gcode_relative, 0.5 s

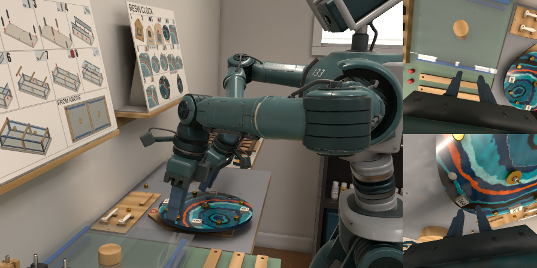R 406 -21 64, 38 -10 -92, 26 97 0, 27. L 384 347 141, 20 -1 -98, -1 -100 0, 35. Base. Camera 149 1116 482, 23 -95 -22, -97 -24 2

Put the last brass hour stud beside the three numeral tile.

T1 G91 G1 X127.5 Y-52.1 Z2.5 A-1.8 B-5.8 C0.0 S27.2
